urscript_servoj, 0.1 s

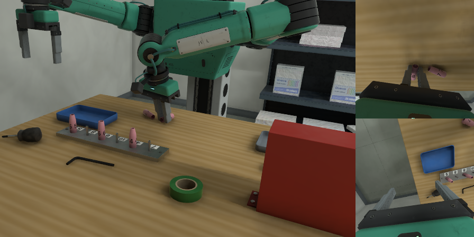R joints 105 30 -94 75 -78 97 -135, 690 -187 976, 0 0 -100, 0 100 0, 110. L joints 104 28 -113 98 113 -83 -130, 532 120 814, -27 6 -96, -23 -97 0, 16. Torso joints 485. Camera 1299 543 1137, -84 -42 -35, -46 89 5
servoj([1.8411, 0.5252, -1.6466, 1.3124, -1.3617, 1.6876, -2.3501]) # right
rq_move(0) # right
servoj([1.8088, 0.4945, -1.9637, 1.7172, 1.9648, -1.4411, -2.2640]) # left
rq_move(218) # left
set_torso([0.485])

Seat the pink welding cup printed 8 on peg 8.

servoj([1.8412, 0.5242, -1.6466, 1.3106, -1.3615, 1.6882, -2.3509]) # right
servoj([1.8117, 0.4956, -1.9613, 1.7175, 1.9679, -1.4460, -2.2637]) # left
rq_move(255) # left
